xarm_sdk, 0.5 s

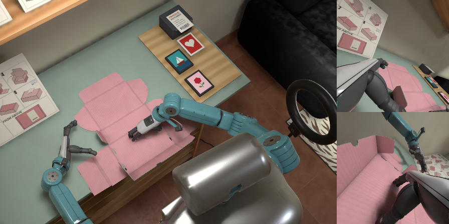R 477 -39 835, 7 1 -100, 27 96 3, 96, tips 15 -13 122, 21 105 125, 4 107 125. L 578 167 907, -6 -95 -30, -99 3 12, 96, tips 16 36 106, 21 -130 107, 4 -130 108. Base. Camera 10 235 2191, 33 -27 -90, -60 -80 3
right.set_servo_cartesian([476.9, -38.8, 834.6, 178.4, 3.6, 164.5])
right.set_gripper_position(850)
right.move_thumb(15.2, -12.7, 121.6)
right.move_index(21.3, 104.5, 124.6)
right.move_middle(3.9, 106.7, 125.0)
left.set_servo_cartesian([577.6, 167.4, 907.1, 158.9, -71.0, -71.6])
left.set_gripper_position(850)
left.move_thumb(15.7, 36.0, 106.5)
left.move_index(21.1, -129.7, 107.3)
left.move_middle(3.8, -130.2, 107.9)
base.move(0.0, 0.0, 0.0)

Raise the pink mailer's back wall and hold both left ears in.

right.set_servo_cartesian([474.6, -40.9, 821.3, 179.0, 3.1, 165.0])
right.set_gripper_position(781)
right.move_thumb(11.6, -6.6, 122.4)
right.move_index(21.4, 106.2, 124.4)
right.move_middle(6.9, 94.7, 128.0)
left.set_servo_cartesian([549.9, 132.2, 880.0, 154.9, -72.8, -67.2])
left.move_thumb(15.6, 29.6, 112.9)
left.move_index(21.0, -122.1, 113.8)
left.move_middle(3.8, -123.9, 114.0)
